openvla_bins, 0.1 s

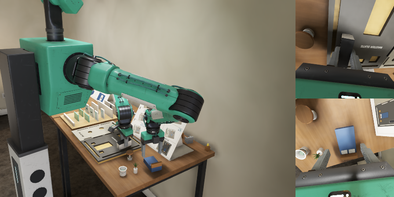R 20 278 1256, -4 94 34, 91 -11 41, 82. L -133 248 1394, -6 83 55, -57 -48 67, 27. Base. Camera 757, 3 -94 -33

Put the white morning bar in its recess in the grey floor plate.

128 128 128 128 128 128 190 128 129 127 128 128 128 1 128 128 128
